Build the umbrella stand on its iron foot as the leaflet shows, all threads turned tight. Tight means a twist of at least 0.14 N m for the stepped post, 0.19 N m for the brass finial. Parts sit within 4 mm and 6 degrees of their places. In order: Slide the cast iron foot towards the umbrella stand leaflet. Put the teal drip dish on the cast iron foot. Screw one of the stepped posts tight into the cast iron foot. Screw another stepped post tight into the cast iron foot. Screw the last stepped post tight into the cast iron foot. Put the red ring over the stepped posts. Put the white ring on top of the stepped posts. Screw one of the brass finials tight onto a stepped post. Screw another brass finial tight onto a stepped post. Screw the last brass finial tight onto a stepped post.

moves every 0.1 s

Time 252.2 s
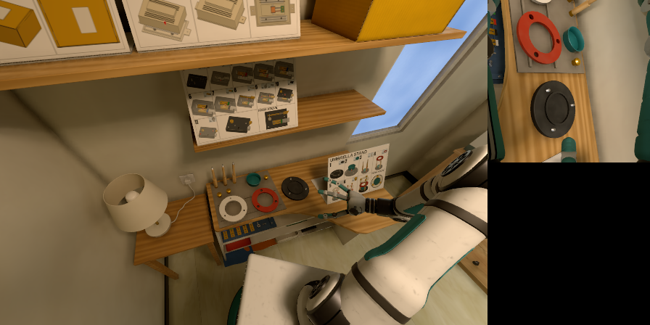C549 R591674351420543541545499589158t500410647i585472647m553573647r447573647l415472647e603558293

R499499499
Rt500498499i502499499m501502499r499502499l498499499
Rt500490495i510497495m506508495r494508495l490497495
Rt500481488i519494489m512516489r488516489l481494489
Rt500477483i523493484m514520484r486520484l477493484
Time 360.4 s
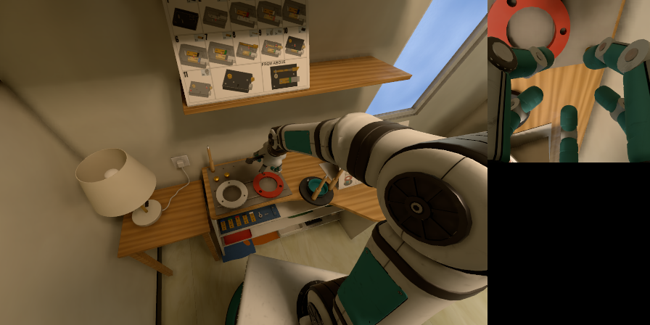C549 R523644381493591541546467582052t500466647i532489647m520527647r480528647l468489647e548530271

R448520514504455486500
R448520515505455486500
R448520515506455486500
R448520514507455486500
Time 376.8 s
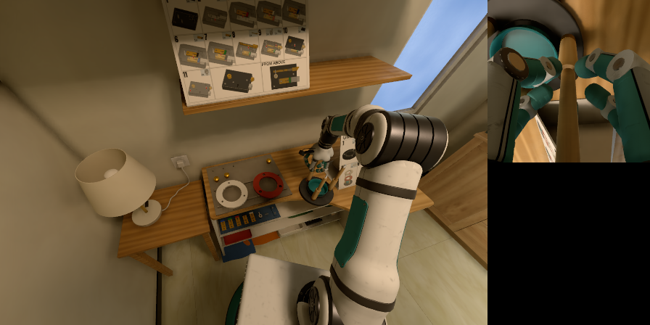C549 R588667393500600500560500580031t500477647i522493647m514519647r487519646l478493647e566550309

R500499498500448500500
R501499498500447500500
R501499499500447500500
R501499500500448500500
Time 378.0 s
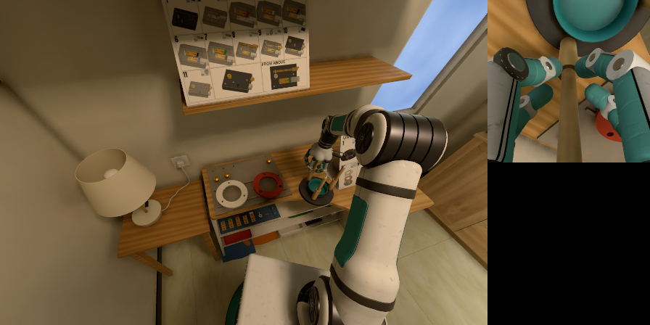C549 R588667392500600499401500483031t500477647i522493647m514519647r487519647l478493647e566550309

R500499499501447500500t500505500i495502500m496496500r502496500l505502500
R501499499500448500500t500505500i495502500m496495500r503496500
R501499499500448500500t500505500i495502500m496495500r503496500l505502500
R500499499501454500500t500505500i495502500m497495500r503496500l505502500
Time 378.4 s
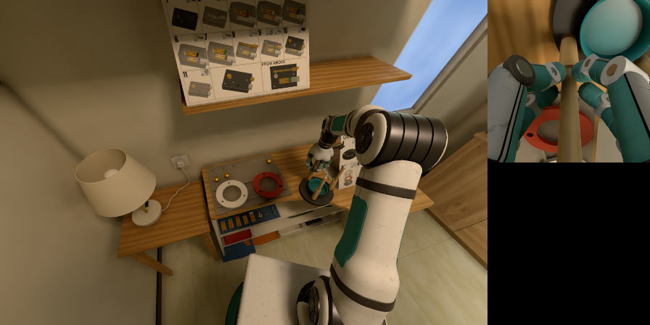C549 R588667393500600500442500419018t500484647i516495647m510514647r490514647l483495647e566550309

R500499499501474500500t500505500i494502500m496495500r503496500l505501500
R500499499500492500500t500505500i494502500m496495500r503496500l506502500
R501499499t500501500i498500499m497496499r503495500l506502500
R500500499500500500500t500500499m499499498r503495499l504501499
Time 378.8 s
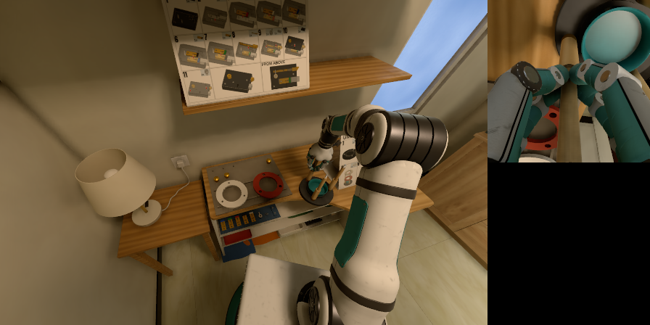C549 R588667393500600500454500411011t500486648i514496648m508511648r492511648l487496648e566550309

R500500499500507500500t500511494i484505491m491486490r508489492l514504491
R501500499500526500500t500522487i471510480m482475479r516479481l526509480
R501499499500544500500t500524484i467511475m480473475r517476476l529510475
R501498499500552500500t500524483i467511473m479472473r518474474l531509474
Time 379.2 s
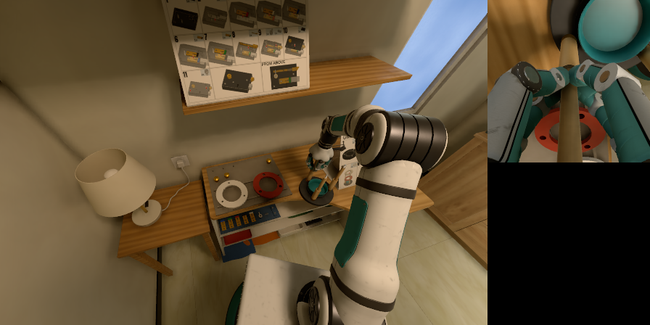C549 R588668393500600500420500441008t500488646i512496647m507510647r493510646l489497646e566550309

R500498499500553500500t500527480i463512467m477468467r521470468l535510468
R500498499500553500500t500529477i461513463m475466462r522468464l538511464
R500498499500553500500
R500498499500552500500i461514463
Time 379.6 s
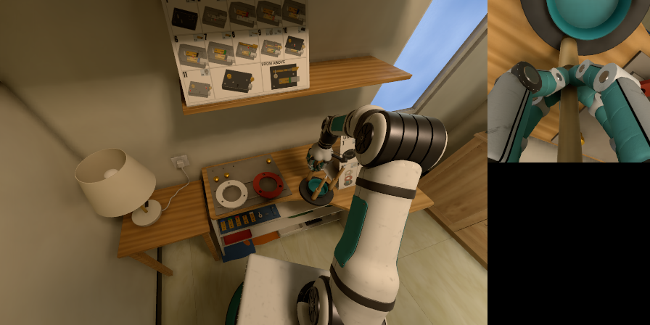C549 R588668393500600499401500516007t500489646i511496647m507510647r493510646l489497646e566550309

R500498499501552500500
R500498499501553500500
R500498499500553500500
R500498499500553500500
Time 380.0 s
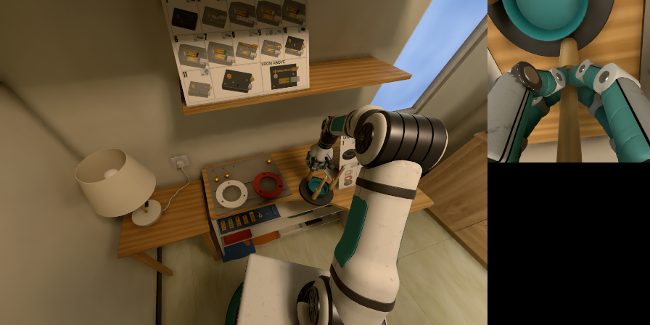C549 R588668393500600500442500582007t500489646i511496647m507510647r493510646l489497646e566550309

R500498499500553500500
R500498499500553500500
R500498499500552500500
R500498499500552500500
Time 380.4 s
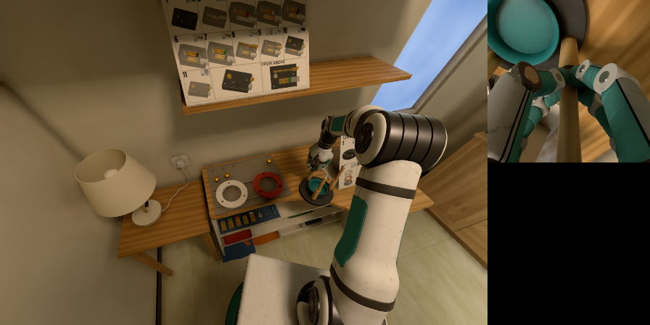C549 R588668392500600500518500598007t500489646i511496647m507510647r493510646l489497646e566550309

R500497499501553500500
R500497499501553500500
R500497499500553500500
R500497499500553500500
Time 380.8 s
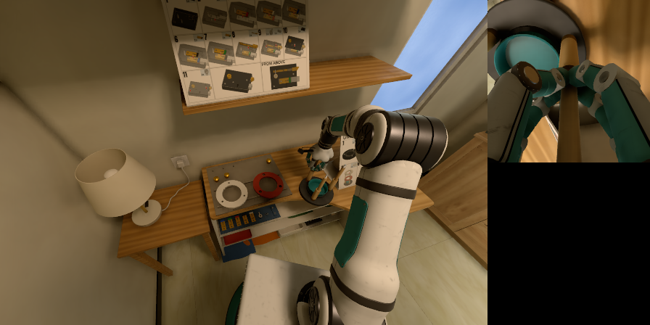C549 R588668392500600500583500556007t500489646i511496647m507510647r493510646l489497646e566550309

R500497499500552500500
R500497499500552500500
R500497499500553500500i462515463m476466463l538511463
R500497499501553500500
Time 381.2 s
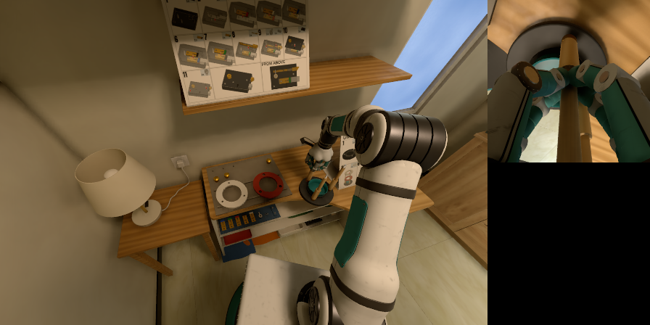C549 R588668392500600500598500480007t500489646i511496647m507510647r493510646l489497646e566550309

R501497499501553500500
R501497499500553500500
R500497499500553500500
R500497499500552500500
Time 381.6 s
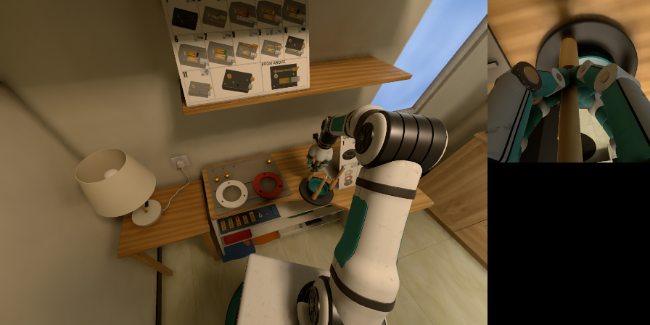C549 R588668392500600500554500416007t500489646i511497647m507510647r493510646l489497646e566550309

R501497499500552500500
R501497499500551500500t500525482i466513470m479470470r520471470l534510470
R500497499501535500500t500511494i484506490m490486490r510486490l516505490
R500498499t500499500i499500500m500499500r500499500l501500500
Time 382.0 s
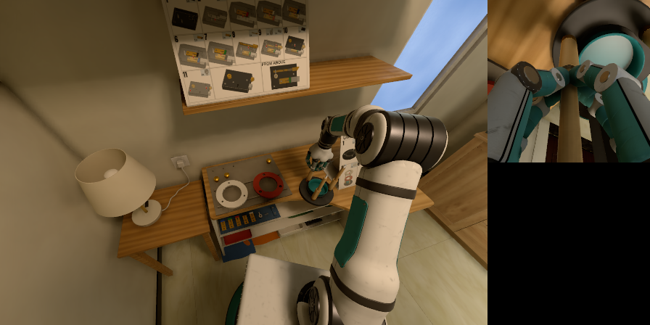C549 R588668393500600500497500400009t500488647i512496647m507510647r493510647l489497647e566550309

R501498499500485500500i501500500m500501500r500501500l499500500
R501499499500461500500t500500499m500500499r500500499
R500500499500449500500t500500499i500500499m500500499r500500499l500500499
R500500498500447500500t500498499i501499499m501500499r500501499l499500499
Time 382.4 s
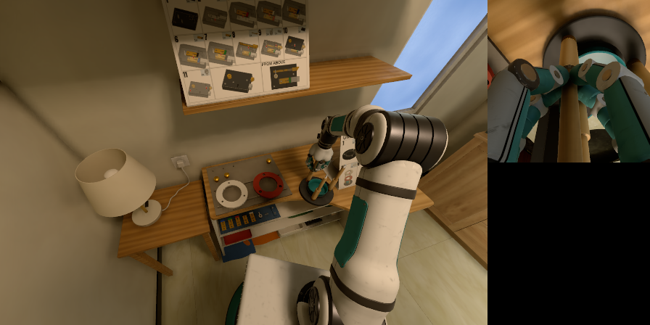C549 R588668393500600500552500415013t500486646i514496647m508513648r491512647l487496647e566550309

R501499498499447500500t500494500i506498499m504504499r498504499l494498499
R501499499500448500500t500491500i510496499m507507499r495508499l490497499
R500499499500448500500i508497500r495506500l492497500
R500499499500447500500i504498500m503504500
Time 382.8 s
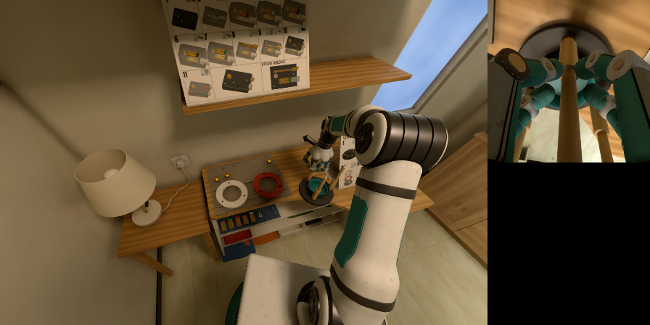C549 R588668393500600500597500477029t500478646i522493646m514518646r487518646l479493646e566550309

R501499499500447500500
R501500499500448500500
R501500498500448500500
R500499499500447500500
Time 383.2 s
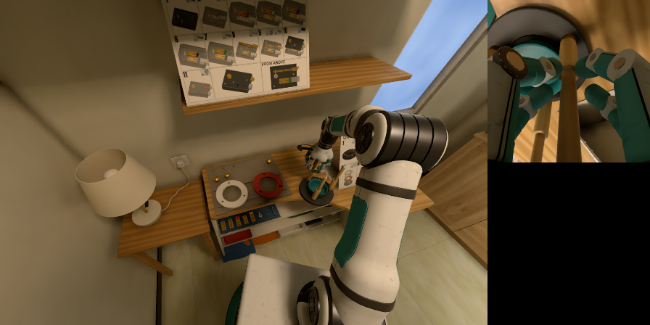C549 R588668393500600500585500553030t500477646i522493646m514519646r486518646l478492646e566550309

R500498499500447500500m500499500
R500499499499448500500
R501499499499448500500
R501499499500447500500
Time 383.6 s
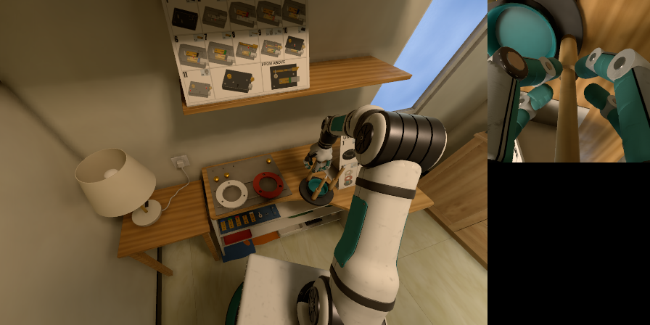C549 R588668393500600500521500598030t500477646i522493646m514518646r486518646l478492646e566551309

R501499499501447500500
R500499499500448500500
R500499499500448500500
R500499499500447500500
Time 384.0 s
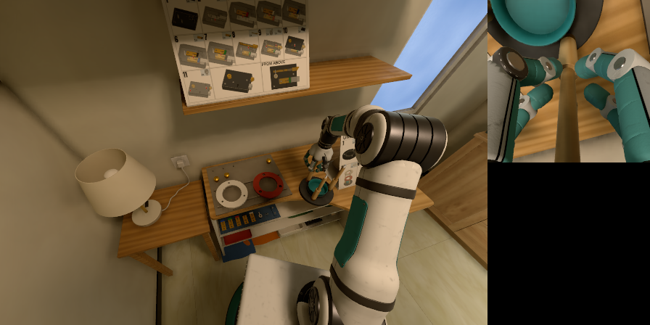C549 R588668393500600500445500584030t500477646i522493646m514518646r486518646l478492646e566550309

R501499498500447500500
R501499498500447500500
R500499499500448500500
R500499499500448500500
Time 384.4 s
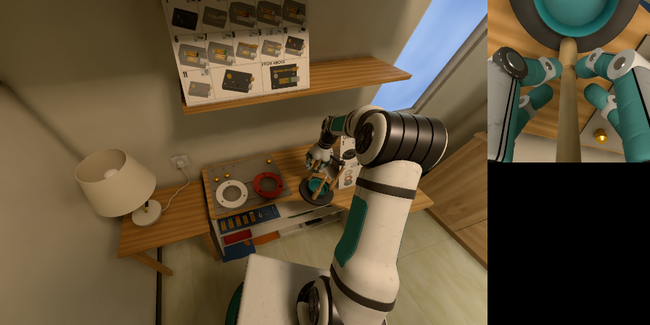C549 R588668393500600500402500519030t500477646i522493646m514518646r486518646l478492646e566550309

R500499499500447500500t500499500
R501499499500447500500t500503500i497501500m498498500r502498500l503501500
R501499499501448500500i496502500m497497500r503497500l504502500
R501499499501448500500t500504500m497497500r503497500l504502500
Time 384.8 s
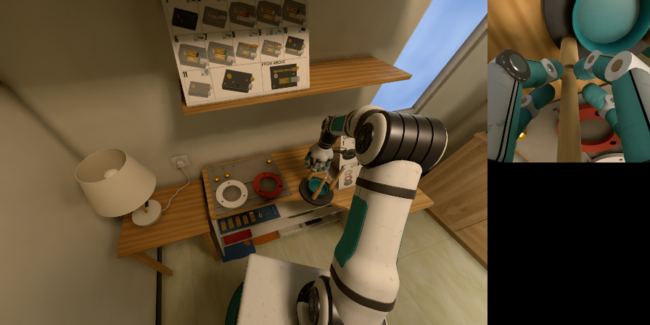C549 R588668393500600500418500443025t500480646i519494646m512516647r488517646l480494646e566550309

R500499499500447500500t500504500i496502500m497496500r503496500l504502500
R500499499500457500500t500504500i496501500m497496500r502496500l504501500
R500499499500478500500t500504500i496501500m497496500r502496500l505501500
Rt500504500i495501500m497496500r503496500l505501500
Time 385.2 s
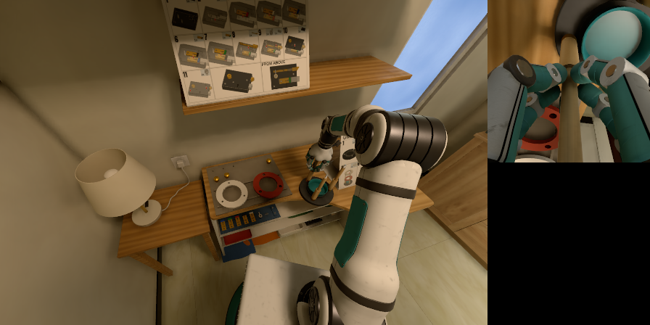C549 R588667393500600500455500411015t500484646i515495646m509512647r491512647l485495647e566550309

Rt500504500i495501500m497496500r503496500l505502500
Rt500504501i495502500m499499500r503496500l505502500
R501500499500510500500t500499500i499501499m499498499r501499499l502501499
R501500499500531500500t500510494i485505490m490486490r510487490l515505490
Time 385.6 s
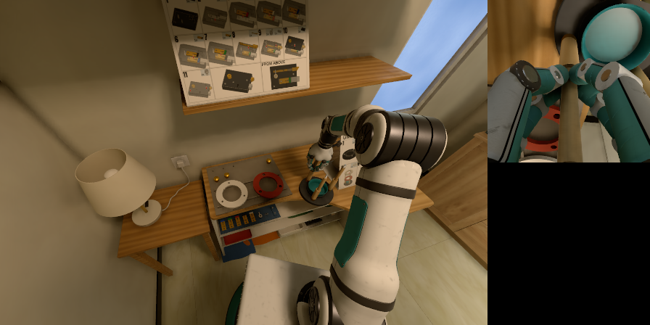C549 R588667393500600500444500417011t500486647i513495647m508511647r493511647l488496647e566550309

R501500499500547500500t500521485i470510476m481474476r518475476l529509476
R501499499501552500500t500529478i462513464m475467463r523467464l538511464
R501499499501553500500r522468465
R500498499500553500500t500527479m476469464
